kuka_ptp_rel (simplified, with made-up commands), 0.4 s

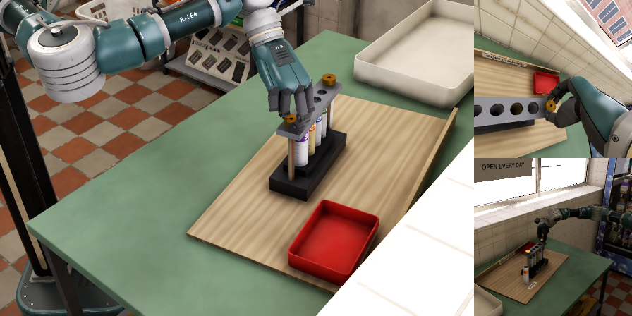R joints 82 58 -77 89 48 -97 87, 604 -384 183, -2 -1 -100, 48 -88 0, 21, tips 16 29 124, 23 65 125, 6 65 125, -10 40 62, -21 40 56. Torso joints 691. Base. Camera 530 -1220 748, -3 79 -61, 100 -1 -5

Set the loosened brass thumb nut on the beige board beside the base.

PTP_REL {A1 -4.56, A2 9.60, A3 4.53, A4 1.00, A5 16.56, A6 27.56, A7 -47.97}
GRIP(5.8)
SET_thumb({thumb_x -0.2, thumb_y 1.2, thumb_z -0.9})
SET_index({index_x -0.3, index_y -0.6, index_z -1.0})
SET_middle({middle_x 0.0, middle_y -0.9, middle_z -0.9})
SET_ring({ring_x 0.1, ring_y 0.5, ring_z -2.8})
SET_little({little_x -0.6, little_y -0.3, little_z -2.2})
SET_torso({t1 4.4})
